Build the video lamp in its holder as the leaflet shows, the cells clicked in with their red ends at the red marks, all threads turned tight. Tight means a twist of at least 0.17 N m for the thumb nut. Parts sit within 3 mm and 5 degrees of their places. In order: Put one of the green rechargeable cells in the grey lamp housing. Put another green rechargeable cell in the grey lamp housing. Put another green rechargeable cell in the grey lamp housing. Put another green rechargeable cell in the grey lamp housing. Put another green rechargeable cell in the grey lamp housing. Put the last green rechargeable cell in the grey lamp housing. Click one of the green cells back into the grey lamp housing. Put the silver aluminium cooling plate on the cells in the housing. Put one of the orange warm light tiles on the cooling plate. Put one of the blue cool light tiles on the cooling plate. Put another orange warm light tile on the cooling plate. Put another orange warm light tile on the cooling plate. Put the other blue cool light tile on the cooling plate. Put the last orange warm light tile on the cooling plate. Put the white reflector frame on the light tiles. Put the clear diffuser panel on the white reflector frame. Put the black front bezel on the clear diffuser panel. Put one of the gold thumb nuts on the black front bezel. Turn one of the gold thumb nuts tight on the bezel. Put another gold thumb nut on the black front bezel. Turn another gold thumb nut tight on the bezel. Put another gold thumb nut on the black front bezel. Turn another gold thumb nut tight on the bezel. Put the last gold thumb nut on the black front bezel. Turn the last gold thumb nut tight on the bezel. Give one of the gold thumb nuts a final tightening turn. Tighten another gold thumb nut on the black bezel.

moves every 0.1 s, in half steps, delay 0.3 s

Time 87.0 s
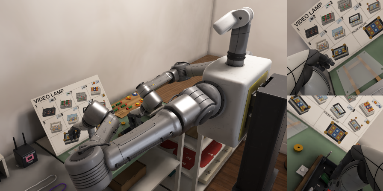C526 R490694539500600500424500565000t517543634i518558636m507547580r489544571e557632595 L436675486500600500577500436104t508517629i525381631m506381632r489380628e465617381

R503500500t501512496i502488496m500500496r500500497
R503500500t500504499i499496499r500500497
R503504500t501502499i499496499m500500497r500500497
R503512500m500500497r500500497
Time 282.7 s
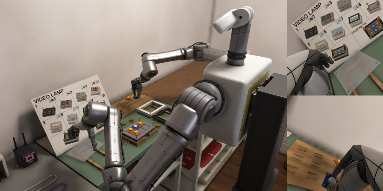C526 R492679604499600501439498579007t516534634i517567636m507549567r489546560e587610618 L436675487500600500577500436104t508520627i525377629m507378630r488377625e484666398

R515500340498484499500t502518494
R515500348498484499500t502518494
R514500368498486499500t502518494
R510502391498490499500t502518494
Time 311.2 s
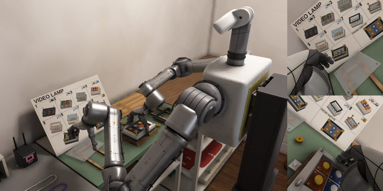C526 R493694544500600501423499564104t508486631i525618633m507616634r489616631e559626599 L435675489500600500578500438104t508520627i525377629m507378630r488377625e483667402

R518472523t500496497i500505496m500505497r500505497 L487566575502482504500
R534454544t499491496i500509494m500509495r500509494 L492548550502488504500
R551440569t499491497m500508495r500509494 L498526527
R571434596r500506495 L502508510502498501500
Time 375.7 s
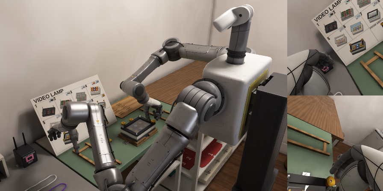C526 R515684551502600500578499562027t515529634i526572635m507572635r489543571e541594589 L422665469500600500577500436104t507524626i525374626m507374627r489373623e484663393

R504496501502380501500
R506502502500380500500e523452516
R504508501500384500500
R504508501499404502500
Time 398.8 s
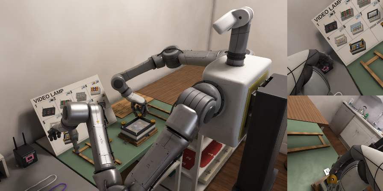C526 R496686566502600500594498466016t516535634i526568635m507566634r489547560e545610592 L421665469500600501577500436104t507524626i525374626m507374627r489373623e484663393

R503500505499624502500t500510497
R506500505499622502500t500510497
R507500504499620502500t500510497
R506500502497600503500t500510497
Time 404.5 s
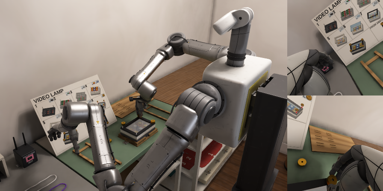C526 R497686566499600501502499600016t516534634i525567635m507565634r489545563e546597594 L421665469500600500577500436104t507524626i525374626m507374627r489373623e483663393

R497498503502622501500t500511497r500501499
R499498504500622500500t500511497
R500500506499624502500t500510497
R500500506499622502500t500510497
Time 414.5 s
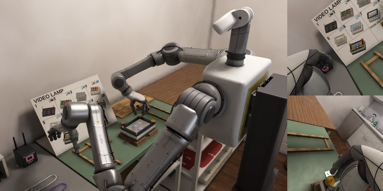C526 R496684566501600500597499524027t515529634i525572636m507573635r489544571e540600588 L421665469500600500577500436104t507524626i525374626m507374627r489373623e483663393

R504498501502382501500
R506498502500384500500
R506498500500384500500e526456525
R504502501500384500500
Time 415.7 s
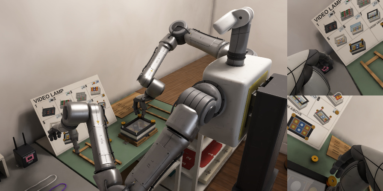C526 R496686567499600501435499576028t515528635i525572636m507573635r489544571e551576597 L421665470500600500577500436104t507524626i525374626m507374627r489373623e484663393

R504502501t501506500i500495500m500493500
R504502501t501506500i500494500m500495500
R504502501t500501500i500494500m500495500
R503502500t501507498i500497499m500498499
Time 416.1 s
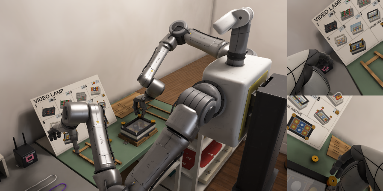C526 R496686567499600501436499577021t515532635i525569636m507569635r489544571e551576597 L421665469500600500577500436104t507524626i525374626m507374627r489373623e484663393

R503502500500502500500t502521493i499491496m499492496r500500498
R503500500500514500500t504533486i498486494m499487493r500500497
R503500500502528501500t504536485i497484494m499484493r500500497
R503498500502544501500t504535485i497484494r500500497
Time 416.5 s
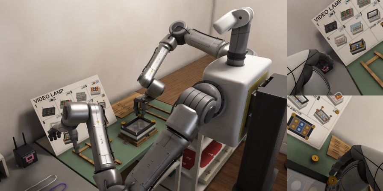C526 R497686567499600501436499577017t516533634i526567635m507567635r489544570e551577597 L421665469500600500577500436104t507524626i525374626m507374627r489373623e483663393

R502498501500558500500t504533485r500500497
R500498500500564500500t504533485r500500497
R500498500500564500500t503533485r500501497
R502498501500566500500t503532486i496483494r500501497
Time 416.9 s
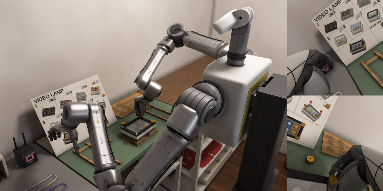C526 R497687566499600501462498593013t516536634i527566635m506565634r489544566e547581594 L421665469500600500577500436104t507524626i525374626m507374627r489373623e483663393

R502498501500564500500t503532486r500501497
R502498501500552500500t503532485
R502498501500538500500t503532485i496483493r500501498
R503498500500520500500t503532485
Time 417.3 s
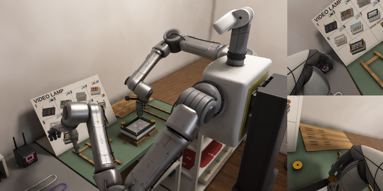C526 R496686566500600502509498600013t516536634i527566635m506565635r489545562e542587590 L421665469500600500577500436104t507524626i525374626m507374627r489373623e483663393

Rt503532486r500502499
R504498501t503532486
Rt503532486
R504498501500504500500t503532486
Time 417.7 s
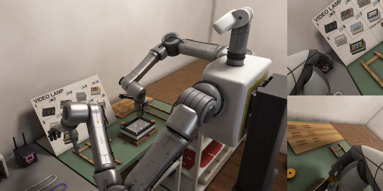C526 R496687566500600502526498597013t516536634i527566635m506565635r489547560e541590589 L421665469500600500577500436104t507524626i525374626m507374627r489373623e483663393

R504498501500516500500t503532486
R504498501500530500500t503532486
R503498503500548500500t503532486
R503498503500562500500t503532486
R504498501500556500500t503532486
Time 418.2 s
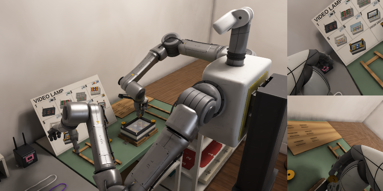C526 R496686566501600502536498593013t516536634i527566635m506565635r489547560e541591588 L421665469500600500577500436104t507524626i525374626m507374627r489373623e484663393

R504498501502542501500t503532486
R504498501502524501500t502532486
Rt502532486
Rt502532486
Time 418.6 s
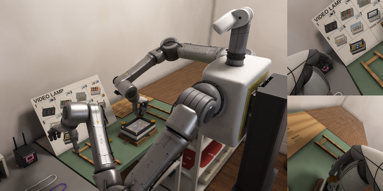C526 R496687566501600502568498573013t516536634i526565635m506566635r489547560e540597587 L421665470500600500577500436104t507524626i525374626m507374627r489373623e483663393

Rt502532486
R504498501499502502500t502532486
R504498501499514502500t502532486
R504498501500532500500t502532486
R504498501500550500500t502532486e491514489
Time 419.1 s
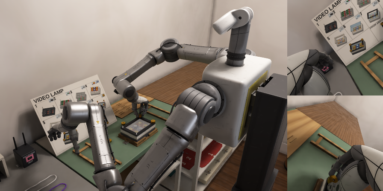C526 R496687566501600502571498571013t516536634i526565635m506566635r489547560e540597587 L421665469500600500577500436104t507524626i525374626m507374627r489373623e484663393

R504498501500562500500t502532486e491510489
R504498501500556500500t502532486
R504498501500542500500t502532486m500484492
R504498501499524502500t502532486
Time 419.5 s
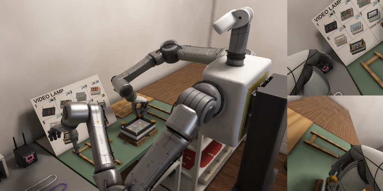C526 R496686566501600501587498550013t516536634i526565635m506566635r489547560e539599586 L421665469500600500577500436104t507524626i525374626m507374627r489373623e483663393

Rt502532486
Rt502532486
Rt502532486
R503498500500504500500t502532486
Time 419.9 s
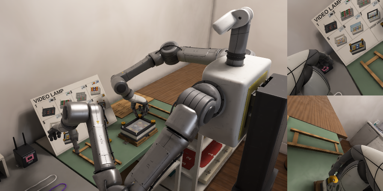C526 R496687567502600501596498526013t516536634i526565635m506566635r489547560e540601587 L421665470500600500577500436104t507524626i525374626m507374627r489373623e483663393

R503498500500516500500t502532486
R503498500500530500500t501532486
R503498500500550500500t501532486
R503498500500562500500t501532486
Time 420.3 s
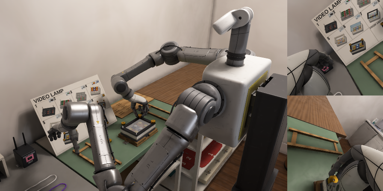C526 R496687567502600501598498522013t516536634i526565635m506567635r489547560e540602587 L421665469500600500577500436104t507524626i525374626m507374627r489373623e483663393

R503498500500556500500t501532486
R504498498500542500500t501532486m499482491
R504498495500524500500t501531486i497488495m499480490
Rt501531487i497490496
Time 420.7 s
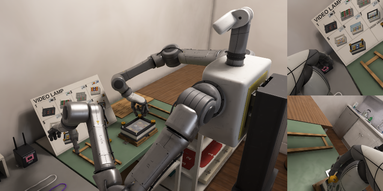C526 R496687567502600500599498484012t516537634i526562634m507568635r489547560e543607590 L421665470500600500577500436104t507524626i525374626m507374627r489373623e483663393

Rt501531487
Rt501531487
Rt500524491i498492497m500485493
R502498494t500508498i500497499m500494498
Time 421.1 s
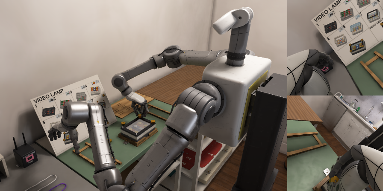C526 R496687568503600500596497474012t516537634i525561634m507568635r489547560e544608591 L421665470500600500577500436104t507524626i525374626m507374627r489373623e484663393

R503498497500500503500t500499500i501500500m499500500
Ri500501500m499500500
Rm500501500
Rt500500499i499501500
Rt500498500i499503500m500502500
Rt499493500i499507500m500505500r500498503
Rt499493500i499509500r500497507
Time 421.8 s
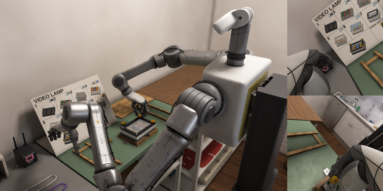C526 R496687568502600500596498473016t516535634i526563634m506571635r489547560e544608592 L421665469500600500577500436104t507524626i525374626m507374627r489373623e484663393

R503496500500496500500t499497501i500507501m501501500
R501484498500488500500t499497500i500506501m501503500r500499506
R498468493500472500500t499496500i501505501m500504500r500499504
R487454478500442500500r500500503e463454463
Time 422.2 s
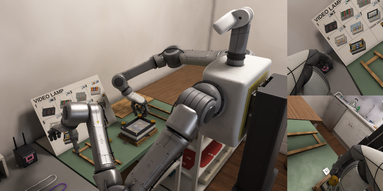C526 R496686567502600500596498474029t515528634i525571634m506575635r489544565e544607591 L421665469500600501577500436104t507524626i525374626m507374627r489373623e484663393

R473450464500414500500m500501500r500500502e446428439
R458464447500398500500m500499500e439430420
R447484432500392500500
R441496424500392500500
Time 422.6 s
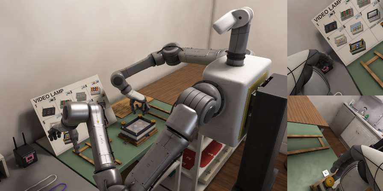C526 R494680564502600500600498504037t514525634i526577636m506579635r489544570e538597585 L421665470500600500577500436104t507524626i525374626m507374627r489373623e484663393

R438498422502392501500
R436498420502392501500
R436500420500390503500e476476438
R439516423500390503500e485490456
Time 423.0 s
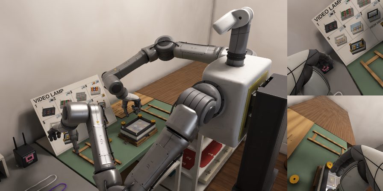C526 R482677550502600501568498574037t514524634i526577636m507578635r489544571e527588567 L421665469500600500577500436104t507524626i525374626m507374627r489373623e483663394

R444534427499392502500
R454558440499394502500
R466572456497402503500
R482564472497428503500
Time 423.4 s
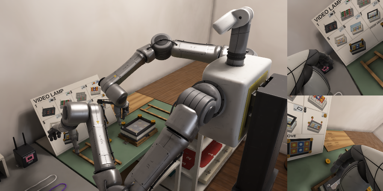C526 R468679533501600502494498600037t514524634i526577636m507578635r489544571e524585556 L421665469500600501577500436104t507524626i525374626m507374627r489373623e484663394

R493542486497458503500
R500520494497480503500
R501506498
hold
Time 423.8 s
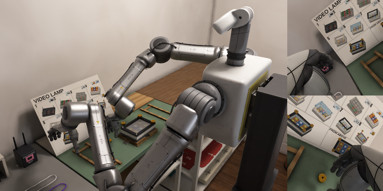C526 R461692525500600502437498578037t514524634i526577636m507578635r489544571e523589556 L421665470500600500577500436104t507524626i525374626m507374627r489373623e484663394

hold
R493504505t500501500i500497500m500498500
R487512510t501504500i500494500m500495500
R483522511m500495500
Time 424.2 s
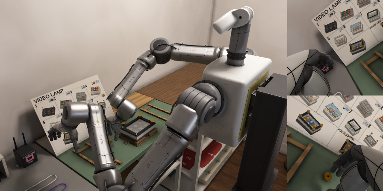C526 R461694525499600501433499574037t514524634i526577636m507578635r489544571e523590557 L421665469500600501577500436104t507524626i525374626m507374627r489373623e484663394

R484528510502498501500t501504500i500494500m500495500
R489526507t500503501i500494500m500495500
R497516503t500503501i500494500m500495500
R503508500t501504500i500494500m500495500
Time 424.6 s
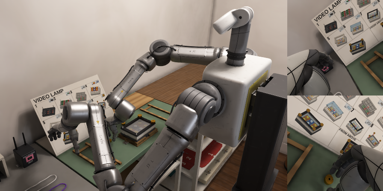C526 R458698526499600501433499575028t515528634i526572636m507573635r489544571e523594556 L421665469500600500577500436104t507524626i525374626m507374627r489373623e484663394

Rt501506500i500494500m500495500
Rt500502500i500493500m500499500
Rt501507498i499497498m500497498
Rt501514496i498495497m500495497r500500497
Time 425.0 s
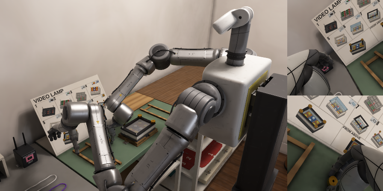C526 R456701527498600501433498574019t515531635i526565636m507567636r489544571e523597555 L421665469500600500577500436104t507524626i525374626m507374627r489373623e484663394

Rt502520493i498493496m500492496
Rt502518494r500500497
Rt502518495i498491497m500491497r500500497
Rt501517495r500500497
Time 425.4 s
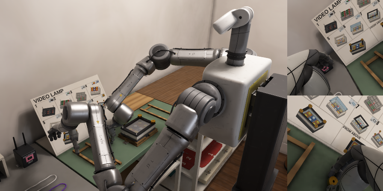C526 R456701527498600501433498574016t516532634i526563635m507566635r489544569e523597555 L421665469500600500577500436104t507524626i525374626m507374627r489373623e484663394

Rt501517495r500500497
R504496501t501517495m499491496r500501497
Rt501517495r500501497
Rt501517495r500501497
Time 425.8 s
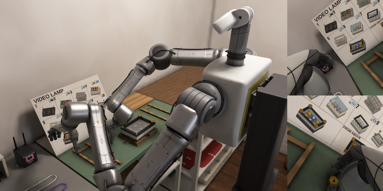C526 R456701527498600501433498574015t516533634i526563635m507566635r489544566e523597555 L421665469500600500577500436104t507524626i525374626m507374627r489373623e484663394

Rt501517495r500501498
Rt501517495r500501498
Rt501517495r500502499
R504488501t501517495
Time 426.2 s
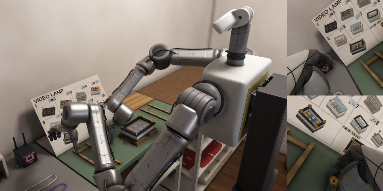C526 R456701527498600501433498574015t516533634i526563635m507566635r489545562e523596555 L421665469500600500577500436104t507524626i525374626m507374627r489373623e484663394

R504474501t501517495
R520450501500488500500t501517495
R547422500500466500500t501517495
R578412503500440500500t501517495
R612424503501414498500t501517495
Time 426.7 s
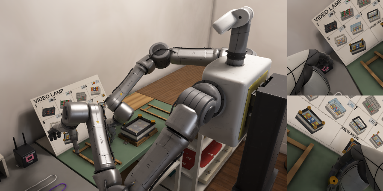C526 R457698527498600501432498573015t516533634i526563635m507566635r489547560e524591557 L421665469500600500577500436104t507524626i525374626m507374627r489373623e484663394

R631450503500402497500t501517495
R635476501500400497500t501517495
R612494500498418499500t501517495
R575500501497446497500t501517495
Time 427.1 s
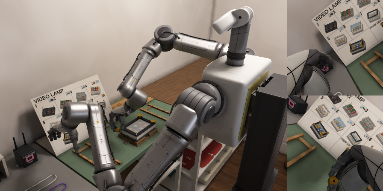C526 R475682527497600501405497532015t516533634i526563635m507566635r489547560e535569574 L421665469500600501577500436104t507524626i525374626m507374627r489373623e484663394

R540500499498470496500t501517495
Rt500517495
Rt500517495i499492498
R504498501500500500500t500517495
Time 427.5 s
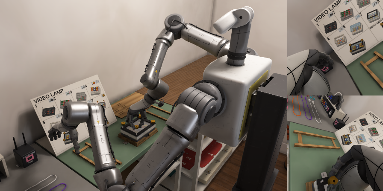C526 R494680528498600499402497482015t516533634i526563635m507566635r489547560e544565585 L422665470500600500577500436104t507524626i525374626m507374627r489373623e484663393

Rt500517495
Rt500517495i498492497
Rt500517495
R501500498t500517495
